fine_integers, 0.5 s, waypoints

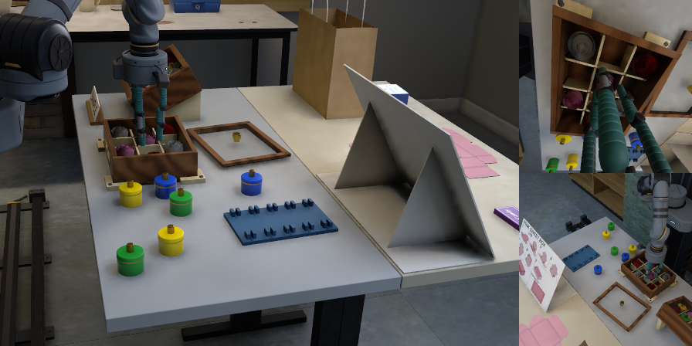R 415 227 858, 0 1 -100, 50 87 1, 43. Base. Camera 231 -1197 1435, 28 86 -42, 96 -29 5
41548,22663,85796,8054,30361,110,4323,0,0,0

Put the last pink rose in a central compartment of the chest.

41530,22414,89407,8015,30363,126,4370,2,0,0
